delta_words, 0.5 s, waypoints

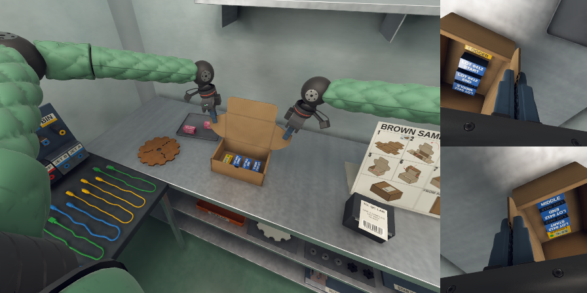R 264 472 560, -18 98 11, -55 -1 -83, 2. L -24 472 674, 21 98 -4, 15 1 99, 2. Base. Camera 658, 0 69 73, 100 0 0

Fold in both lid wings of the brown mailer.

R left 13 down 1 near 14 cw 21 close 2 L right 1 near 18 ccw 21 close 2 B500500500
